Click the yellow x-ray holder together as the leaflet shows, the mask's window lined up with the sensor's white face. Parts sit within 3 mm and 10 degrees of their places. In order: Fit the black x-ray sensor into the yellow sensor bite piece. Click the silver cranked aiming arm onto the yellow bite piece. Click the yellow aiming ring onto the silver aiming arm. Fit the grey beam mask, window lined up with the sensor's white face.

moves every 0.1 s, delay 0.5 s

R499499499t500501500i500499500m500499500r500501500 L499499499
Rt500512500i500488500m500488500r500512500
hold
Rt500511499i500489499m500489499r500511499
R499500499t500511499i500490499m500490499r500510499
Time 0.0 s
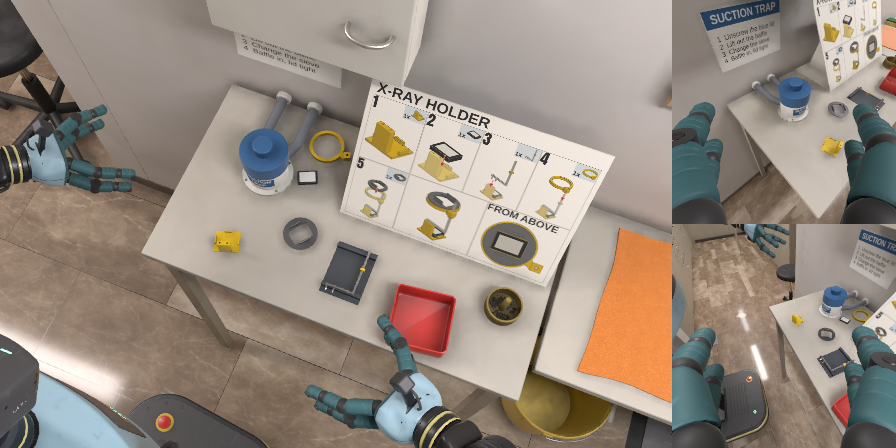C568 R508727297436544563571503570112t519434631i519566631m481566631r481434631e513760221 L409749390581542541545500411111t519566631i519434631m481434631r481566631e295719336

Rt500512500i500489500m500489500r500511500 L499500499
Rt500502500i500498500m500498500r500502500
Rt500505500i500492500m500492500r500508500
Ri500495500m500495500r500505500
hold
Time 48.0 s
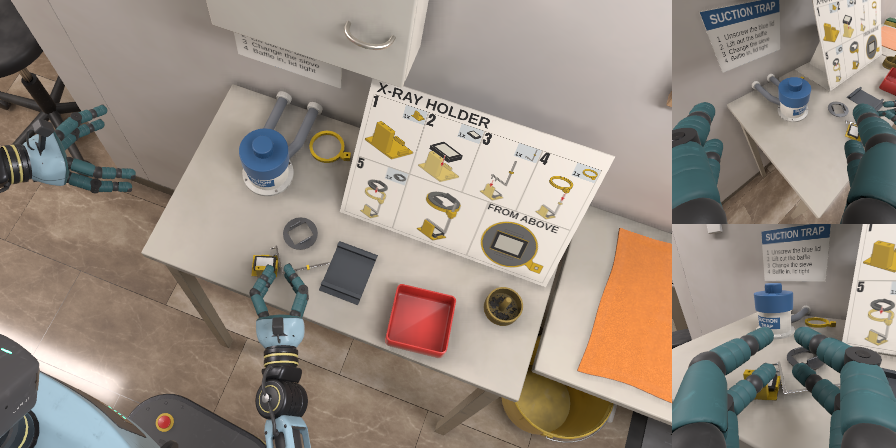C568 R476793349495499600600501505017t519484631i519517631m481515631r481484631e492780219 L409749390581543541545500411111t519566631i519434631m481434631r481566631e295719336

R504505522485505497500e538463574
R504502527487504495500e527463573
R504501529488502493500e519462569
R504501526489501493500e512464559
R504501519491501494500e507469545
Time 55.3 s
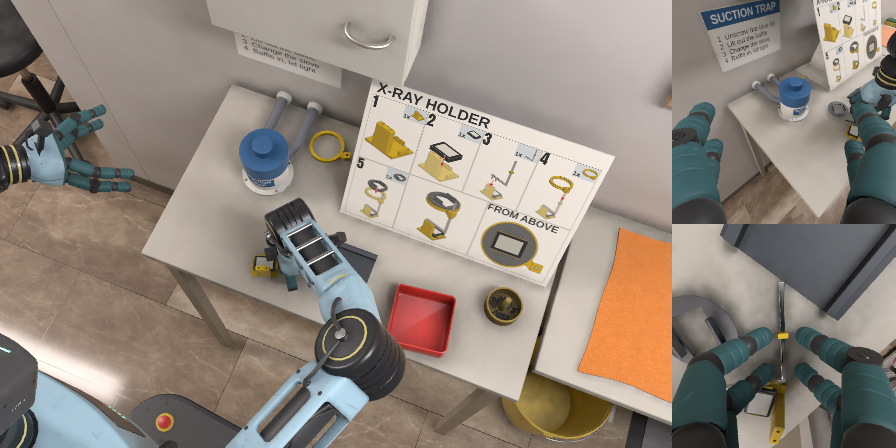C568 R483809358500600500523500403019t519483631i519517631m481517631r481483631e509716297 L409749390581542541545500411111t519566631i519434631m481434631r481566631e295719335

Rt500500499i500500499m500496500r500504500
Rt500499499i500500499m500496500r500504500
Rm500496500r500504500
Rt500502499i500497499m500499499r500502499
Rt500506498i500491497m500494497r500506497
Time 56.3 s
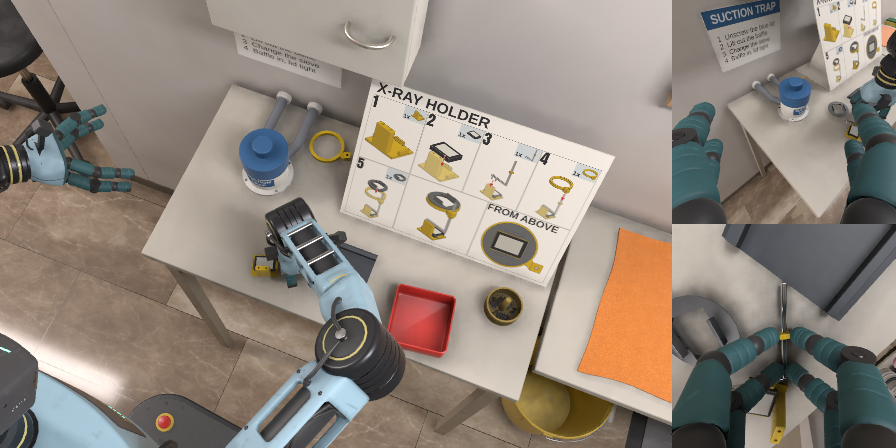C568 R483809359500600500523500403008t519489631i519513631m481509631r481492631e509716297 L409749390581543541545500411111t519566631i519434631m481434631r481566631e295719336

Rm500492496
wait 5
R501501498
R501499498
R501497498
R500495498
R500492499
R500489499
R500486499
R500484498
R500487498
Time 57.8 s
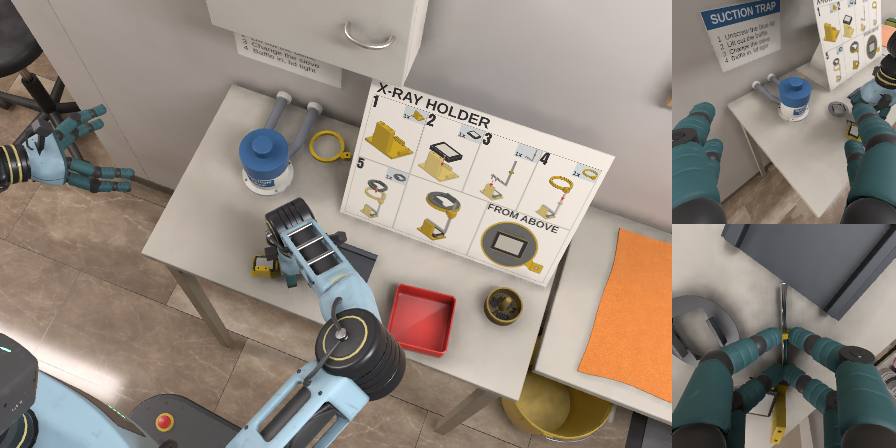C568 R483809359500600500523500403004t519491630i519511631m481505629r481494630e509716297 L409749390581543541545500411111t519566631i519434631m481434631r481566631e295719335

R500492499
hold
hold
hold
R502494498499495500500
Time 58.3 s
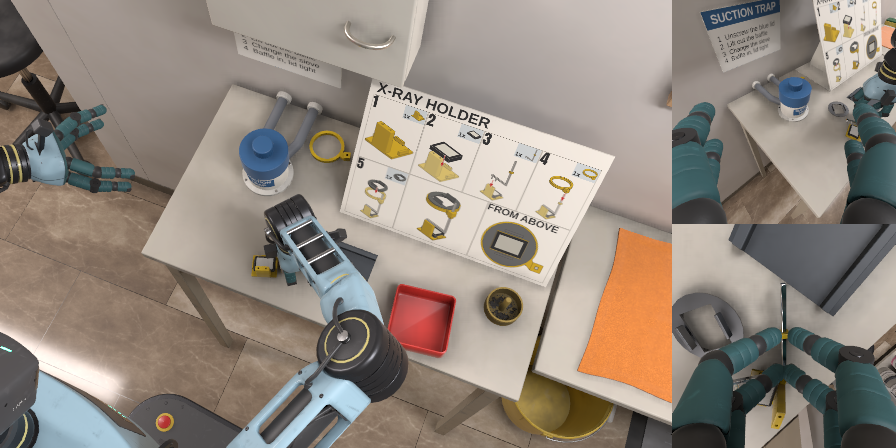C568 R483805358500600500523500403004t519491631i519511631m481505629r481494630e510714296 L409749390581543541545500411111t519566631i519434631m481434631r481566631e295719335

R505489498498490500500
R512484497497484501500
R518484496497480501500
R524486495496478501500t500508496i500488495
R527489495496477501500
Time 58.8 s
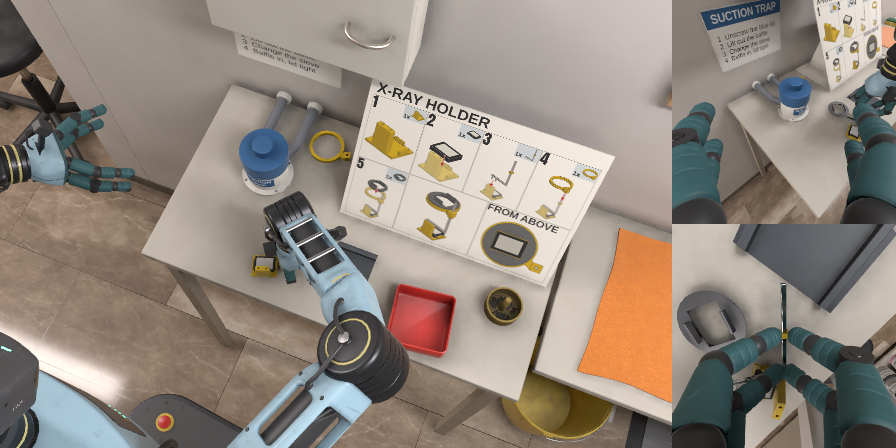C568 R483803359500600500523500403004t519491631i519511631m481505629r481494630e510713295 L409749390581543541545500411111t519566631i519434631m481434631r481566631e295719335

R530493495496476500500
R531496494496476500500
R531499494496476500500
R531501494496476500500
R530504495496476499500
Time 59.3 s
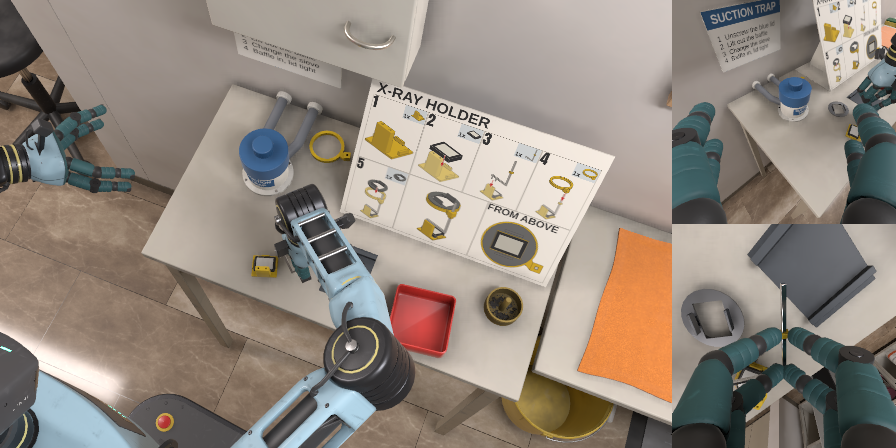C568 R489798358500600496545497411004t519491630i519511631m481505629r481494630e512712293 L409749390581543541545500411111t519566631i519434631m481434631r481566631e295719335

R529507494496476499500t500504499
R526510495496478498500t500499502i500500502m500500502r500502501
R522511495497480498500t500500502i500499502
R517512496497483498500t500501502m500498502
R512512497498485499500t500500501i500499499m500498499r500503499
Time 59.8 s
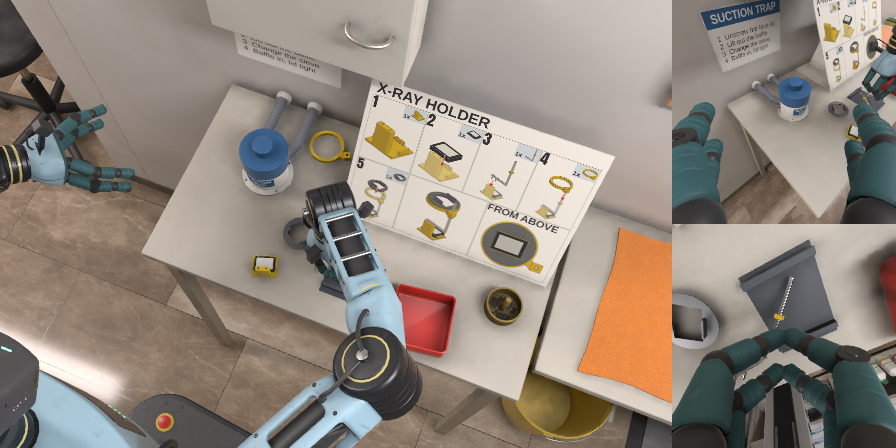C568 R501797356501600491571493430000t519495629i519507629m481505629r481494630e514714291 L409749390581543541545500411111t519566631i519434631m481434631r481566631e295719335

R508511498498488499500t500504498i500492497m500492497r500509496
Rt500508496i500487494m500487494r500514494
R502504498t500508496i500487494m500486494r500515493
Rt500503499i500495498m500494497r500507497
Rt500502499m500495497r500506497
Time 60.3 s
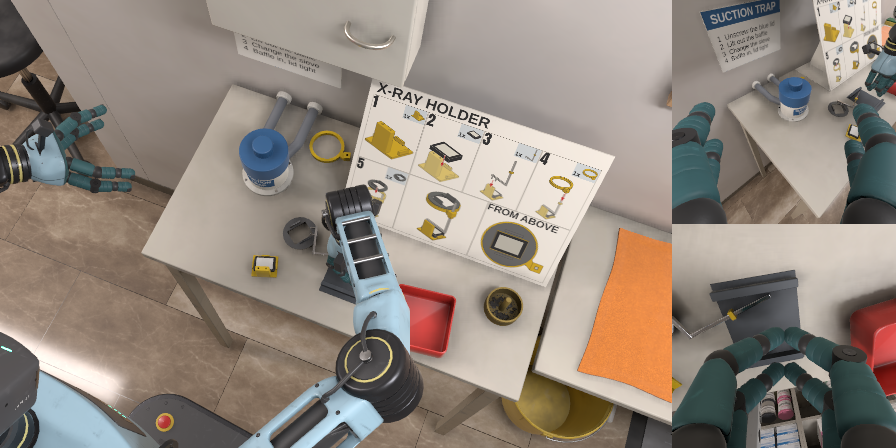C568 R511801354506599487589488455000t519493632i519508631m481507632r481493632e515718291 L409749390581543541546500411111t519566631i519434631m481434631r481566631e295719335

Ri500496498
R500497499503503499500t500501499i500498498m500497498r500503498
R499493499506507498500t500496499i500503499m500503499r500496499
R498489499510511497500t500491500i500508500m500508500r500491500
R497485499512515495500t500491501i500509501m500509500r500490500
R496484500514517494500
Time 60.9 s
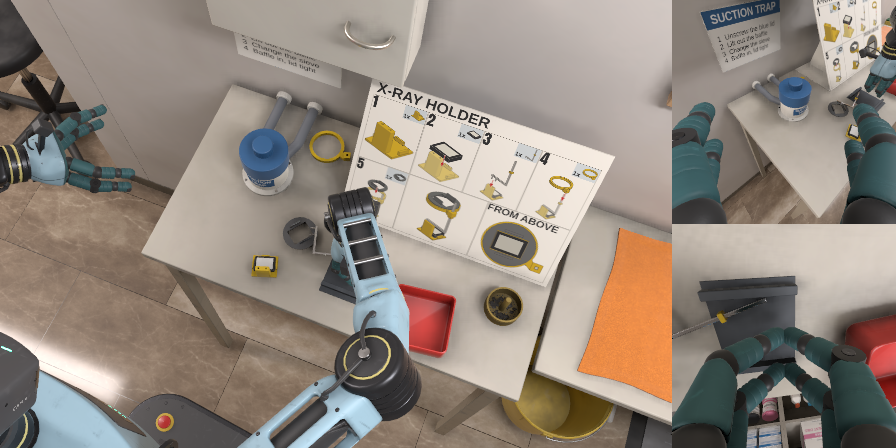C568 R512803354508599486591487461000t519494631i519506631m481507631r481494631e515719291 L409749390581543541545500411111t519566631i519434631m481434631r481566631e295719335

R494484502515518493500t500498500i500503500m500503500r500497500
R493485504515519492500i500501500e505492489
R491485505514519491500e502495495
R490486506514519490500t500501500m500499500r500501500
R489487506513519489500
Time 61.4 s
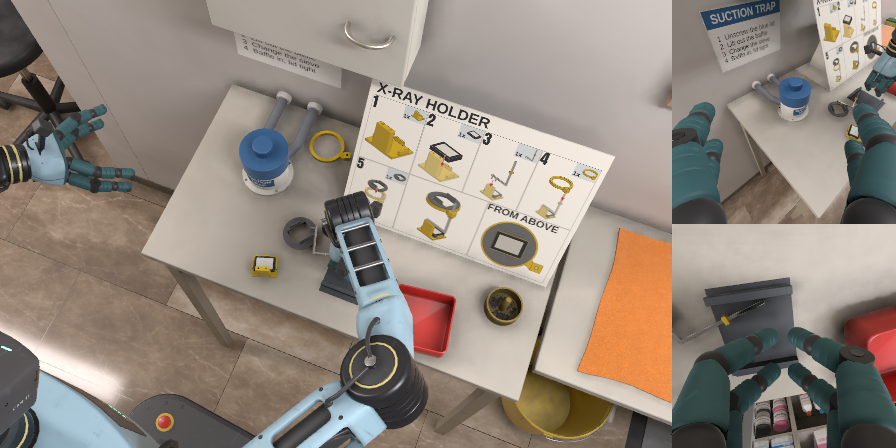C568 R512801354510599493587488451010t519486631i519513631m481513631r481487631e517716288 L409749390581543541545500411111t519566631i519434631m481434631r481566631e295719335

R488489507513520488500
R487490508512520488500
R487492509511520487500
R486493509510519487500
R486495509510519486500
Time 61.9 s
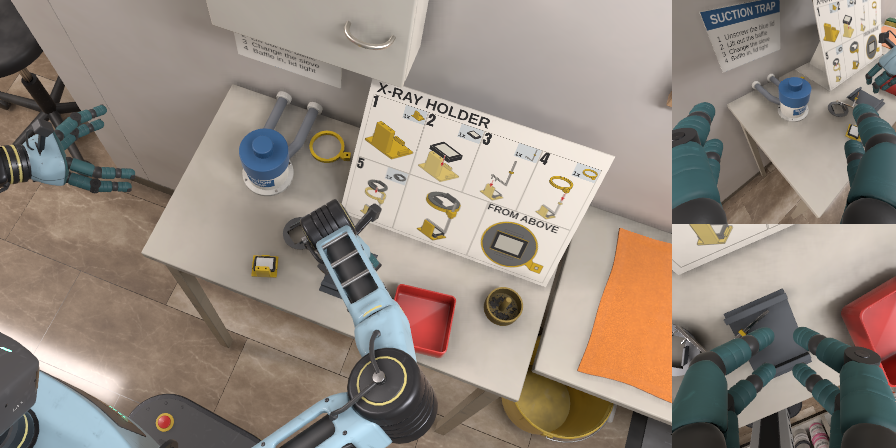C568 R509794357524597510568491427015t519485631i519516631m481515631r481485631e518711284 L409749390581543541545500411111t519566631i519434631m481434631r481566631e295719335

R485497510509519485500
R486500510508520485500
R486503510507520484500
R487506509506520484500
R488509508506519484500
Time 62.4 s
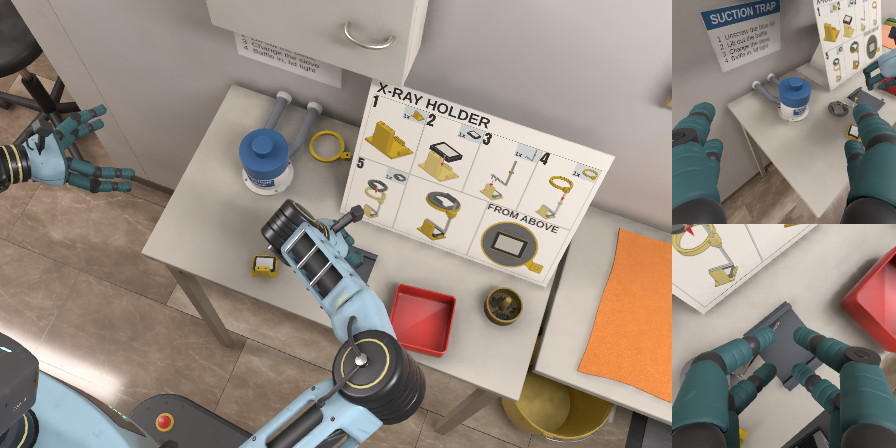C568 R505791360541590515547493412014t519485631i519516631m481515631r481485631e514709290 L409749390581543541546500411111t519566631i519434631m481434631r481566631e295719335

R490512507505519484500
R493513505504518484500
R495513503503516486500
R496512501502514488500
R498508499501510492500
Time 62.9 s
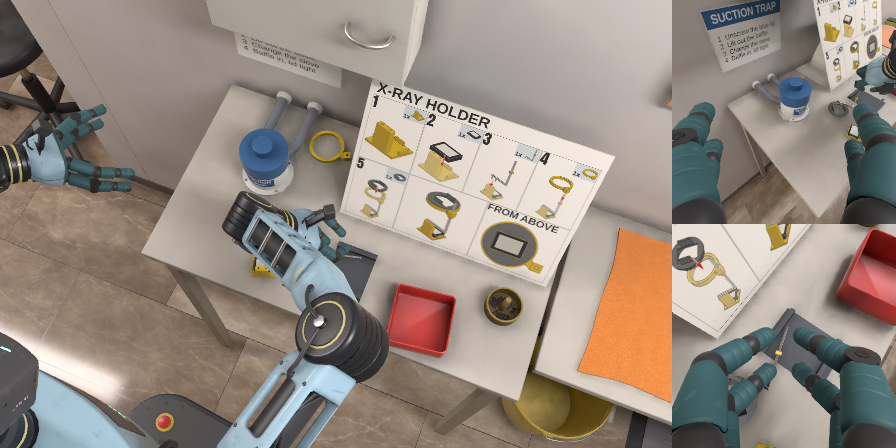C568 R500791364562578510520496402014t519485631i519516631m481515631r481485631e502711302 L409749390580543541546500411111t519566631i519434631m481434631r481566631e295719335

hold
hold
hold
R500500499
R500500499
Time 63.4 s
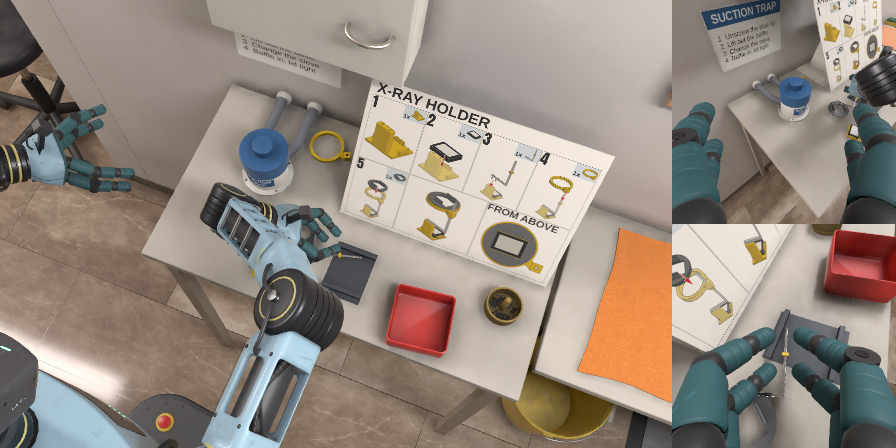C568 R497796366577563496496499400014t519485631i519516631m481515631r481485631e488720312 L409749390580543541546500411111t519566631i519434631m481434631r481566631e295719335

hold
R501505498
R502511498500500499500
R503516498
R502518498
R502517498
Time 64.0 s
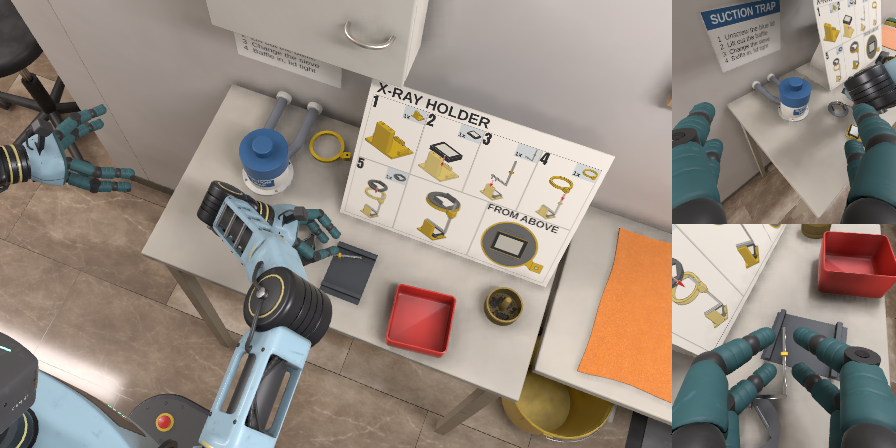C568 R497797366579561492491500400014t519485631i519516631m481515631r481485631e486723314 L409749390581543541545500411111t519566631i519434631m481434631r481566631e295719335

R501516498501500500500
R501513498
R501510499e500514500
R500507499
hold
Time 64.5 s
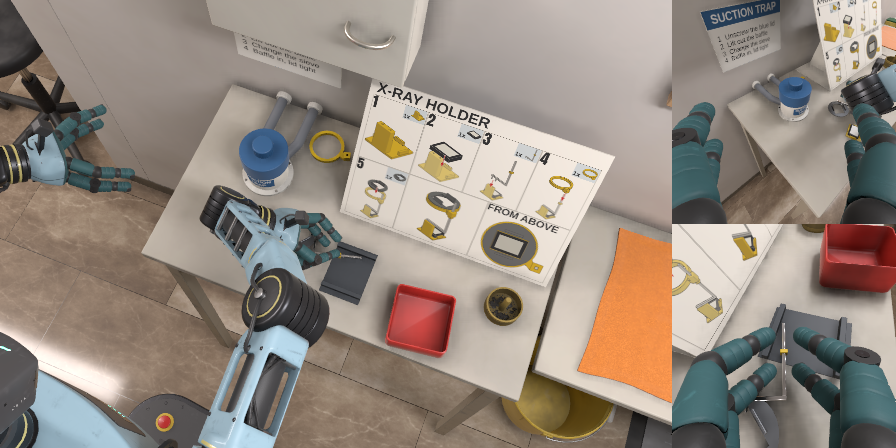C568 R498802366580560492491499400014t519485631i519516631m481515631r481485631e484727314 L409749390581543541546500411111t519566631i519434631m481434631r481566631e295719335

hold
Rr500499500
hold
hold
Rt500505500i500495500m500496500r500504500
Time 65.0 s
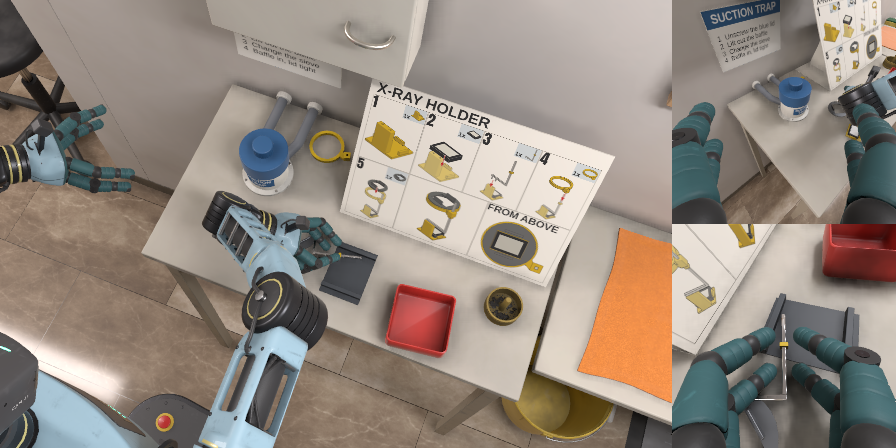C568 R498806366580560492490500400014t519485631i519516631m481515631r481485631e484730314 L409749390581543541545500411111t519566631i519434631m481434631r481566631e295719335

hold
Rt500505500i500495500
Rt500505500i500495500m500495500r500505500
R501502499t500505500i500495500m500495500r500504500
Rt500504500i500495500m500494500r500504500
Rt500503500i500496500m500493499r500505500
Rm500493499
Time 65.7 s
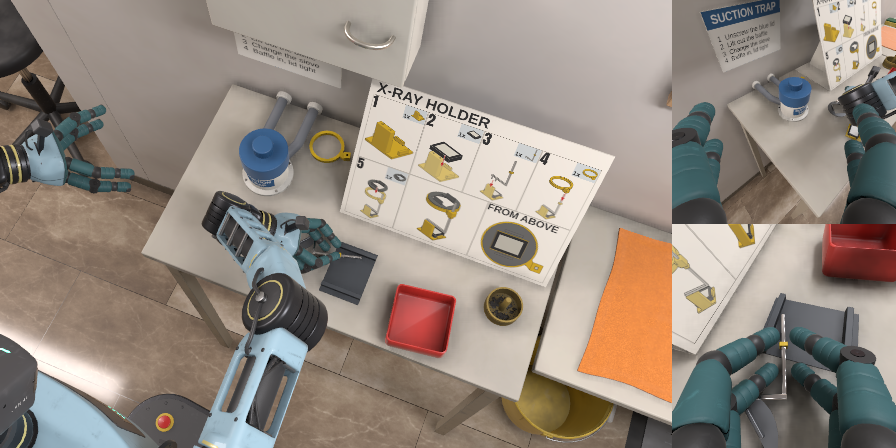C568 R498806366580560492490500400006t519490631i519512631m481514631r481488631e484731314 L409749390581542541545500411111t519566631i519434631m481434631r481566631e295719336

Rm500492499
Rm500496498r500501499
Rt500505498i500493497m500492497r500505498
hold
Ri500493497r500505498
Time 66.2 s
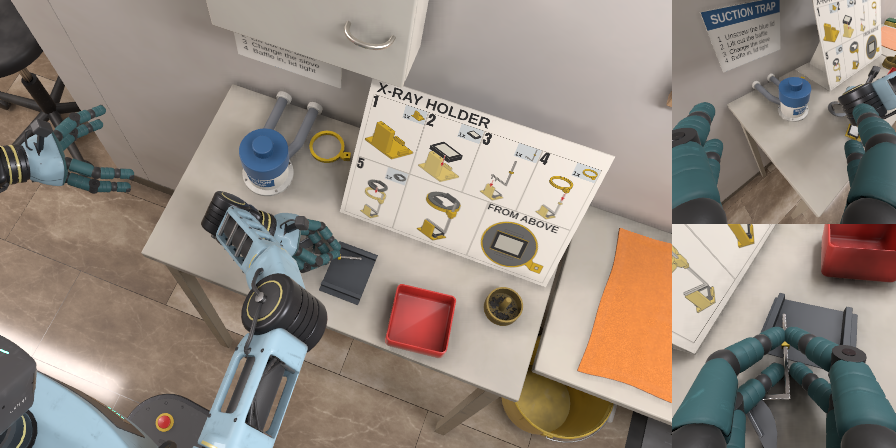C568 R497806366580560492490500400000t519494632i519508632m481512632r481493631e484731314 L409749390581542541545500411111t519566631i519434631m481434631r481566631e295719336

Ri500493497m500492497
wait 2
Rt500504498
R501501500i500494497
R501500500t500503498
R501498500
R501495499
R501492498
R501488498
R500485498i500495498
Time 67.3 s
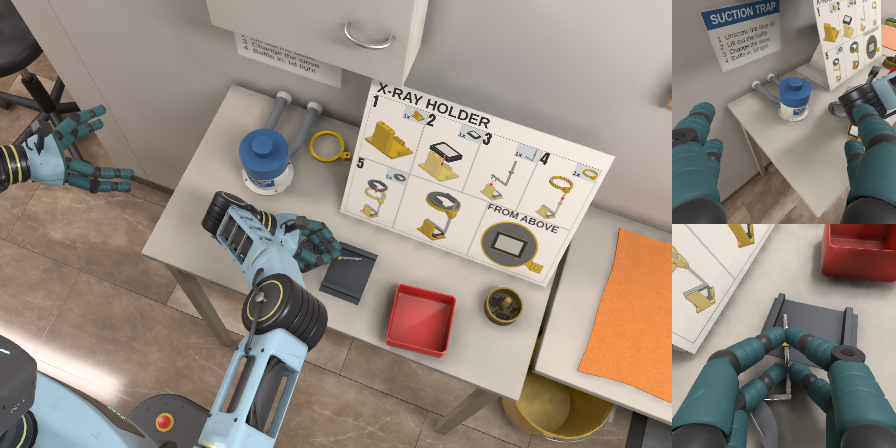C568 R497806366580560492490500400000t519495631i519507632m481512632r481495631e484731314 L409749390581542541545500411111t519566631i519434631m481434631r481566631e295719336

R500482499t500503499
R500480499
R500480499
Rt500503498
R501492498t500502498i500496497
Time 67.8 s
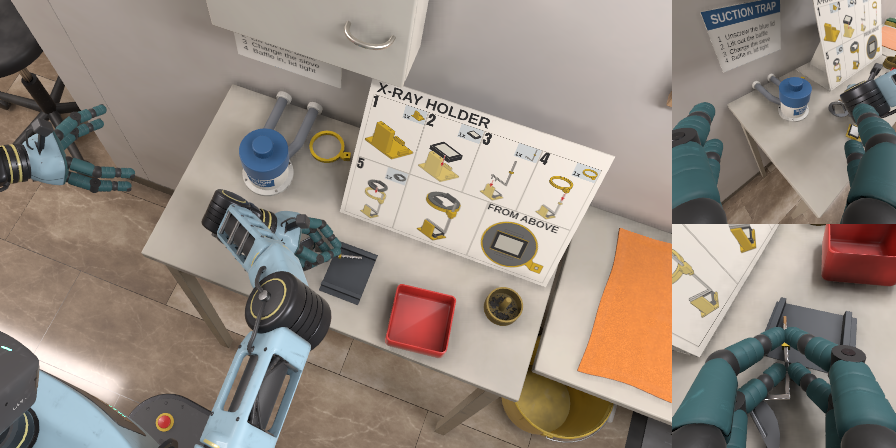C568 R498804366580560493491500400000t519494631i519507631m481511632r481494631e485729314 L409749390581543541546500411111t519566631i519434631m481434631r481566631e295719335

hold
Ri500496498
hold
hold
R501498497500495501500
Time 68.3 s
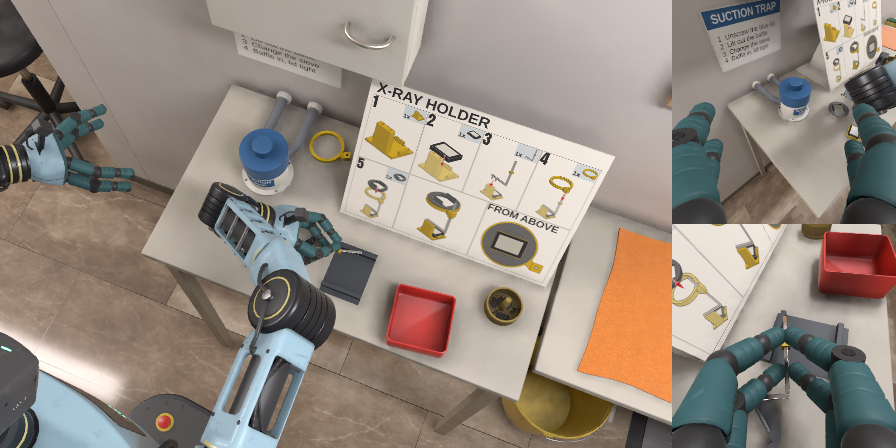C568 R498797366580560493491500400000t519494631i519507631m481511632r481494631e487724313 L409749390581543541545500411111t519566631i519434631m481434631r481566631e295719335

R503496496500490501500
R505494494500484502500
R508493491500481503500
R509494489500478504500
R510495488500477504500e534484477
R511496488499477504500e536487473
R511496488499476504500e536492471
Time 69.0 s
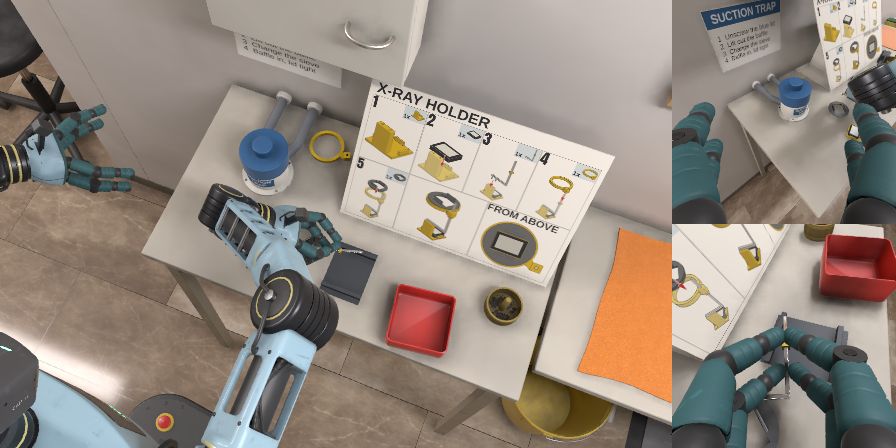C568 R498796366580560497497500400000t519494630i519507631m481511632r481494631e490721312 L409749390581543541545500411111t519566631i519434631m481434631r481566631e295719335

R511497488499476504500e536495468
R511497488499476504500e536496464
R511498488499476503500t500502499i500497498e534497462
R512498488499476503500e533500459
R512499488498476503500e533504455
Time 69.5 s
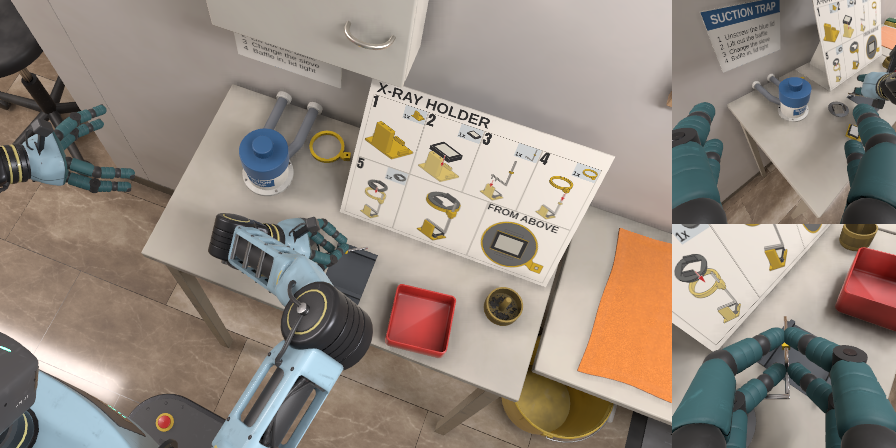C568 R501794363575564518523501403000t519494630i519507631m481511632r481494631e500715305 L409749390581542541545500411111t519566631i519434631m481434631r481566631e295719335

R511500488498476503500e531507453
R511501488498476503500e529511450
R511501488498476503500e525513449
R511502489498476503500e522515448
R511503490498477503500e517517451
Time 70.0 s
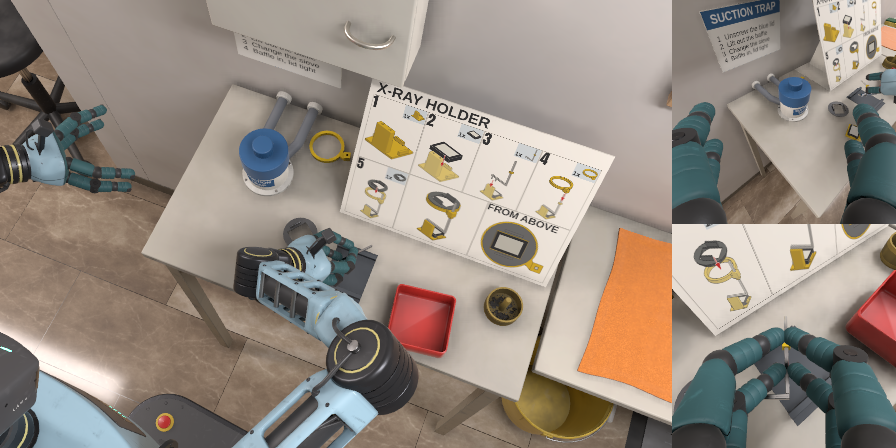C568 R506793359560568542557501418000t519494630i519507630m481511632r481494631e517713287 L409749390581542541545500411111t519566631i519434631m481434631r481566631e295719335

R509504491498479502500e512515459
R507504493499482501500e508516466
R505504495499486501500e505513475
R503504497499489501500e503510483
R502503498499493501500
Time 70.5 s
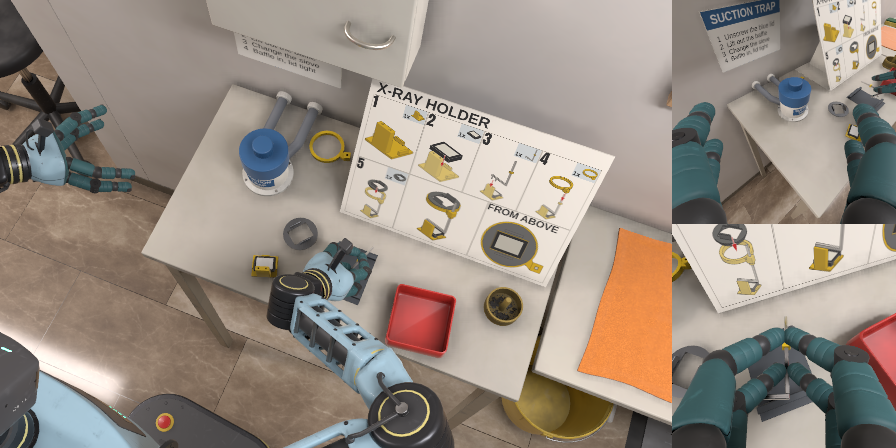C568 R510794355541571557580501440000t519494630i519507630m481511632r481494631e527718268 L409749390581543541545500411111t519566631i519434631m481434631r481566631e295719335

hold
R500500499500498500500
hold
hold
hold
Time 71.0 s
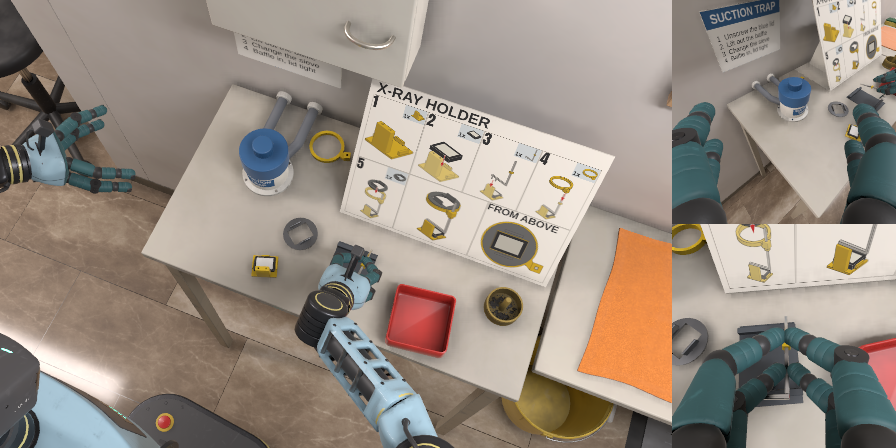C568 R512796354528573562591502458000t519494630i519507630m481511632r481494631e529722258 L409749390581543541545500411111t519566631i519434631m481434631r481566631e295719336

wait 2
R500503499
R500507499e500506502
R500510499e501511500
R500512499
R500513499
R500512499501499501500
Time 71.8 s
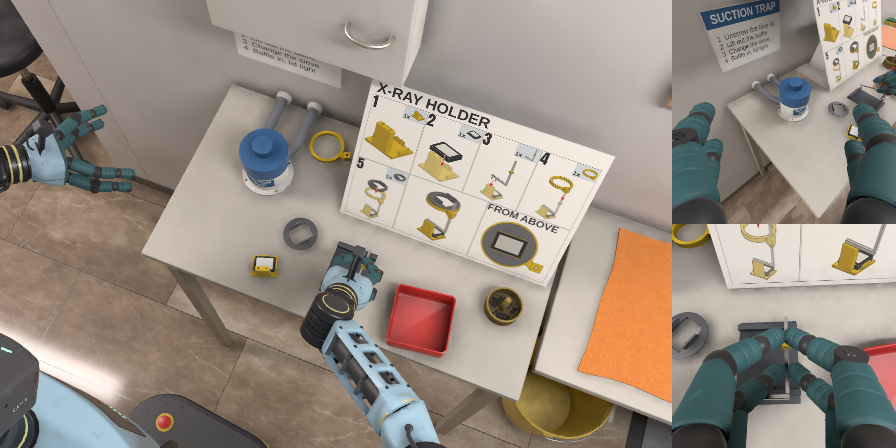C568 R512796354525574563592502461000t519494630i519507630m481511632r481494631e529723257 L409749390581543541545500411111t519566631i519434631m481434631r481566631e295719336

R500511499
R500510499
R500508499
R500507499
R500506499
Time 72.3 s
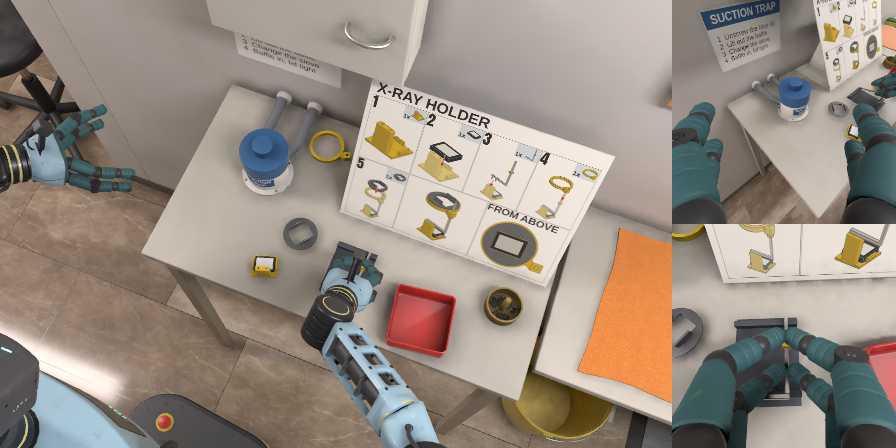C568 R512800354525574563592502461000t519494630i519507630m481511632r481494631e529726257 L409749390581543541545500411111t519566631i519434631m481434631r481566631e295719336

R500504499
R500503499
hold
hold
hold
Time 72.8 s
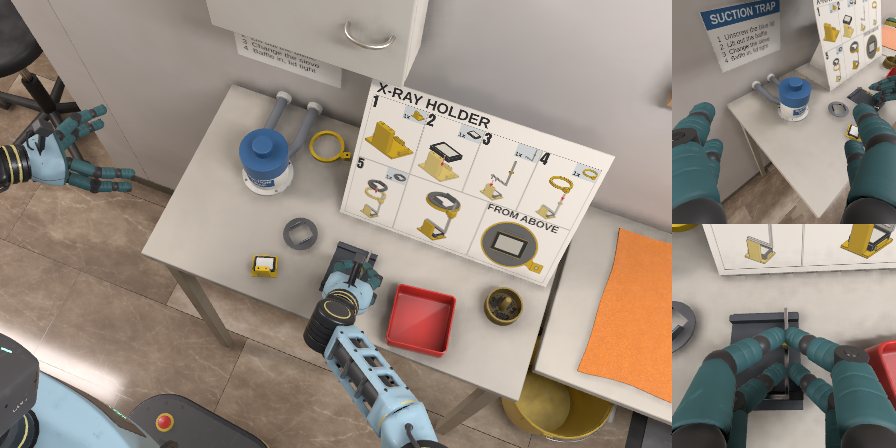C568 R512804354524573564592503462000t519494630i519507630m481511632r481494631e529728258 L409749390581543541546500411111t519566631i519434631m481434631r481566631e295719336

Rt500500499i500498499m500494498r500504498
R500500499t500494500i500504500m500499498r500498499
Rt500488501i500511501m500505499r500491500
Rt500488501i500512501m500506500r500489500
Rt500493501m500506501
R499499499i500504500
Ri500501500m500502500
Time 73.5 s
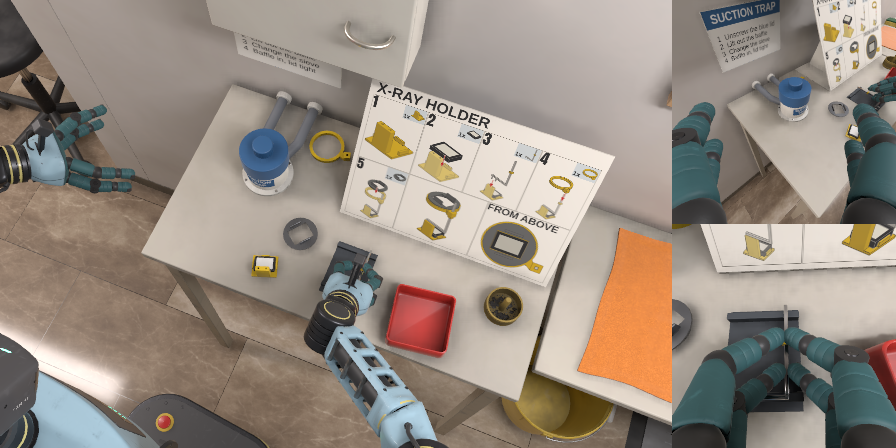C568 R512805354524573564592503462000t519492630i519508630m481511631r481494631e529729258 L409749390581543541545500411111t519566631i519434631m481434631r481566631e295719336

Rt500501500i500499500
hold
hold
R500499499498500500500
R500497499496500501500t500501500i500499500
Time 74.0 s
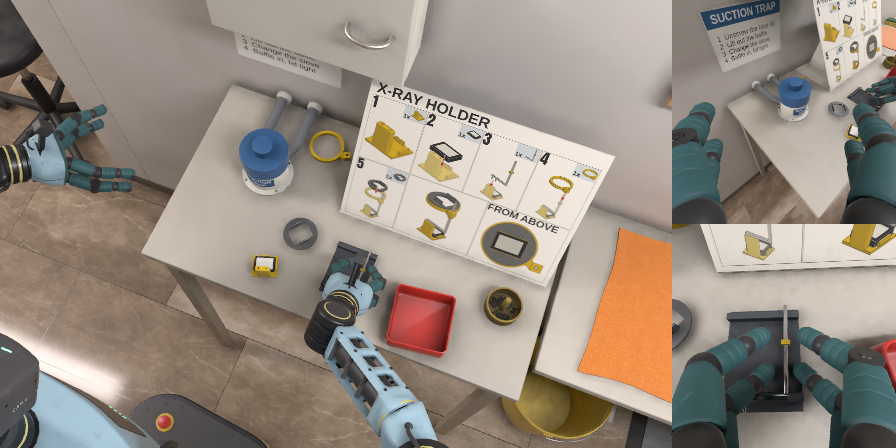C568 R512805354524573564592503462022t519481631i519519631m481517631r481483631e529729258 L409749390581543541545500411111t519566631i519434631m481434631r481566631e295719336

R500495500493500502500
R500493500490500504500
R500491500487500505500
R501489500484499506500
R501488500481499507500
R501487501479499508500
R501489501477500509500
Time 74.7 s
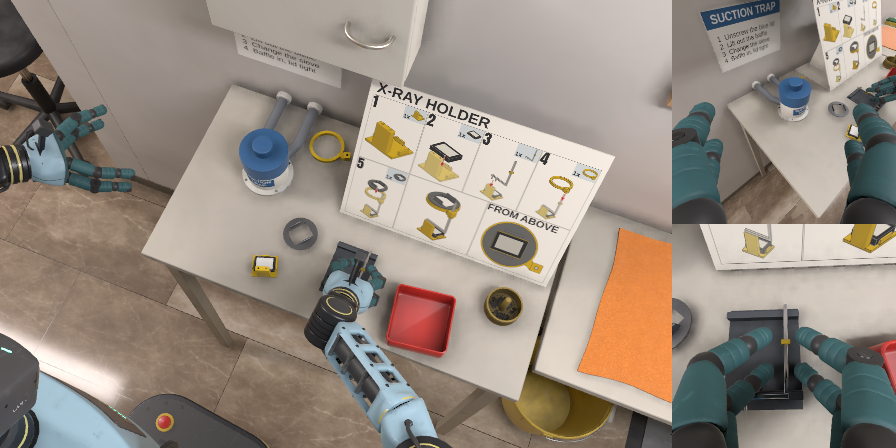C568 R512804354523577560592502462018t519483631i519517631m481517631r481483631e529728259 L409749390581543541546500411111t519566631i519434631m481434631r481566631e295719336

R501495501476500509500
R501501500475500509500
R500507500476500509500
R499509500478500509500
R499508501481500508500
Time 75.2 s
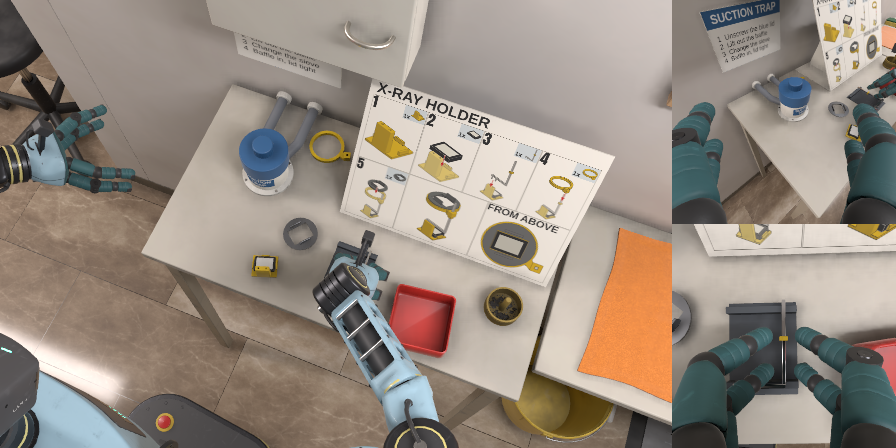C568 R513801354516590541592501462018t519483631i519517631m481517631r481483631e528722264 L409749390581543541546500411111t519566631i519434631m481434631r481566631e295719336

R499506500486500506500
hold
hold
hold
R500500499
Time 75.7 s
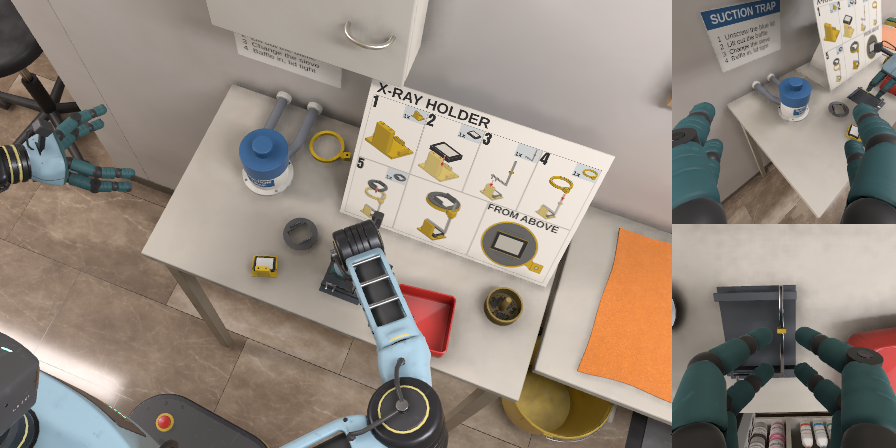C568 R513803353504599510592500462018t519483631i519517631m481517631r481483631e524720276 L409749390580543541546500411111t519566631i519434631m481434631r481566631e295719335

hold
hold
R500505499
R500509499e498501503
R500512499500499499500
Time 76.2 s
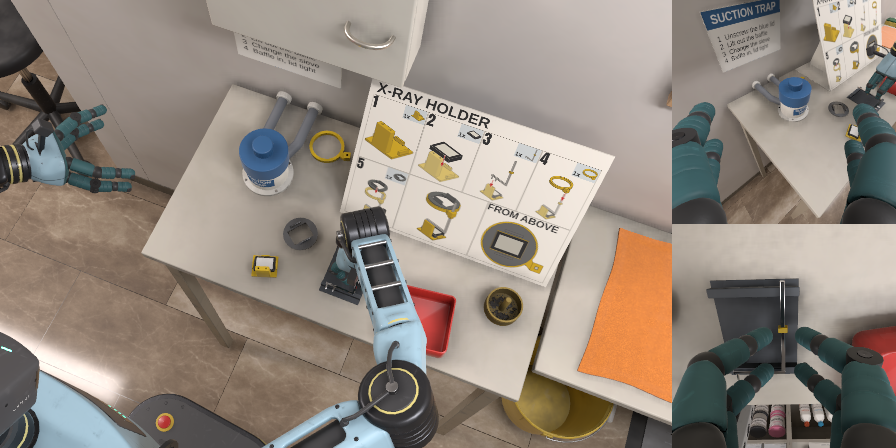C568 R512804353500600500592500462018t519483631i519517631m481517631r481483631e521722282 L409749390581543541546500411111t519566631i519434631m481434631r481566631e295719335

R500511499
hold
hold
hold
hold
Rt500505500i500495500m500495500r500505500
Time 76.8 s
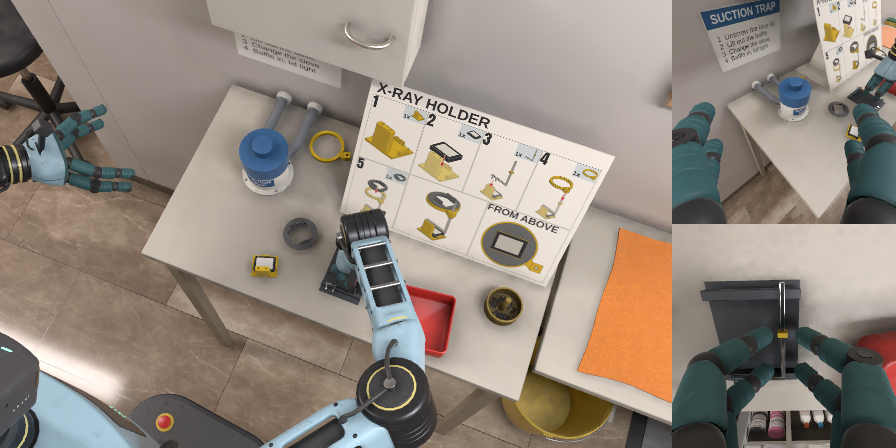C568 R512807354500600500593500462018t519483631i519517631m481517631r481483631e521723283 L409749390581543541546500411111t519566631i519434631m481434631r481566631e295719335

hold
Rt500505500i500495500m500495500
R500500498t500505500i500495500m500495500r500505500
Rt500505500i500495500m500495500r500505500
Rt500500499i500500499m500495500
Rt500499499i500500499m500495500r500505500
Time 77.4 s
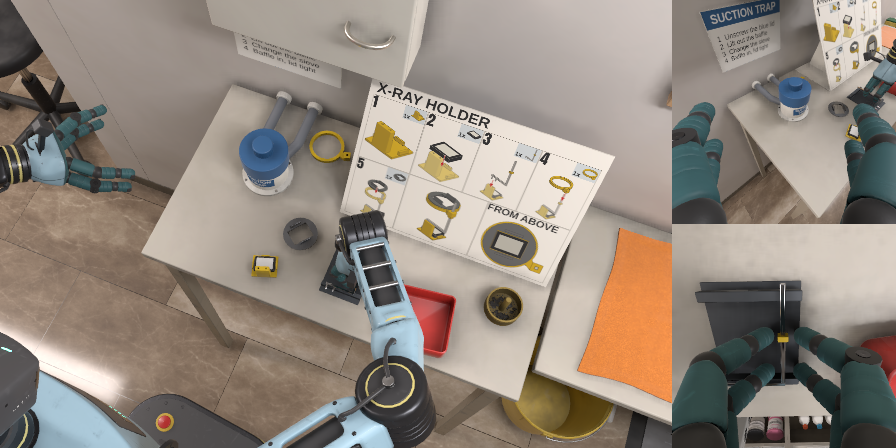C568 R512808354501600500593499463013t519485631i519515631m481515631r481485631e521723283 L409749390581543541545500411111t519566631i519434631m481434631r481566631e295719335

Rt500502500i500498500m500499500r500501500
Rt500510497i500486495m500489495r500511495
Rt500517492i500476488m500478487r500522487
Rt500521488i500469481m500470480r500529481
Rm500471481
Rm500472481
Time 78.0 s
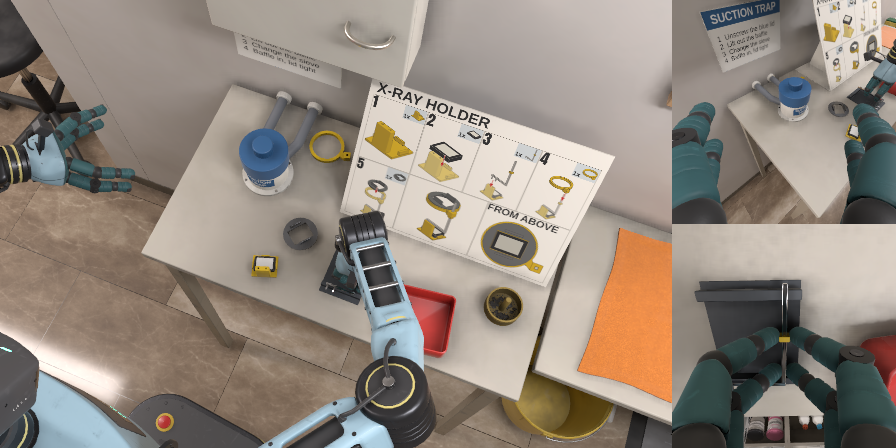C568 R513808353501600500593499463008t519488631i519512631m481508632r481491632e521723283 L409749390581543541545500411111t519566631i519434631m481434631r481566631e295719335

Rt500519490i500469480
hold
hold
hold
hold
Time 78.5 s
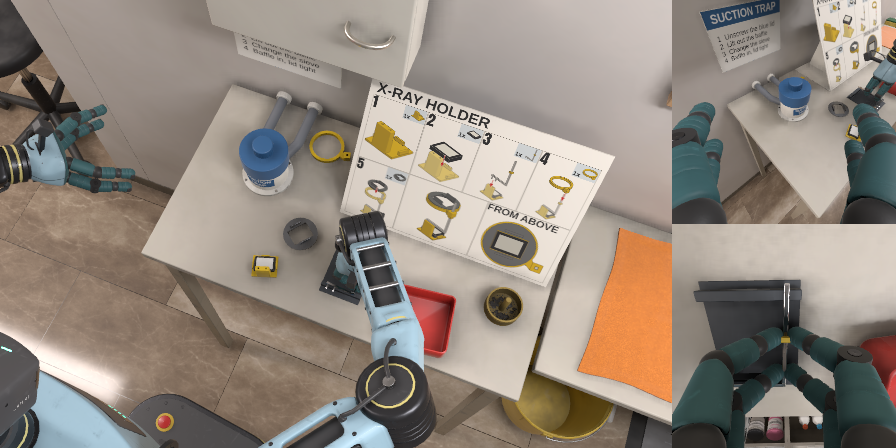C568 R513808353501600500593499463002t519492630i519511631m481507631r481493630e521723283 L409749390581543541545500411111t519566631i519434631m481434631r481566631e295719335

R499499499
R499498499
R499496499
R500493499
R500490499
R500487499
R500484499
R500481499
R500480499
R500484499
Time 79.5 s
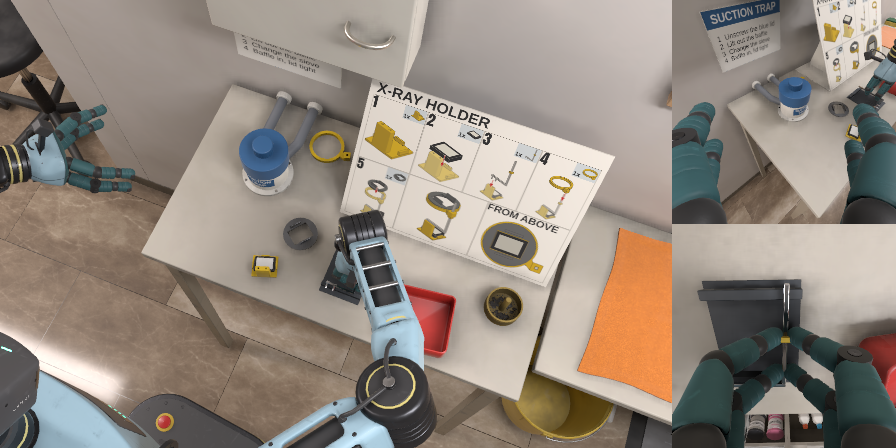C568 R512807354501600500593499463002t519492630i519510631m481507630r481493630e521723283 L409749390581543541545500411111t519566631i519434631m481434631r481566631e295719335

hold
R500496499
hold
hold
R499493502505498501500
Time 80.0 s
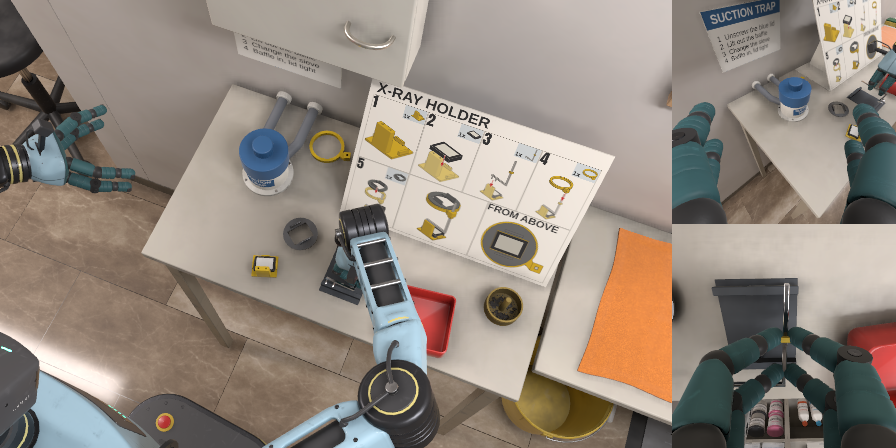C568 R512801354501600500593499463002t519492630i519510631m481507630r481493630e521720281 L409749390581543541545500411111t519566631i519434631m481434631r481566631e295719335

R498487505509495502500
R496482510515492503500
R495481514518490504500
R493482517520489505500
R492484519521488506500
R490486519522488507500
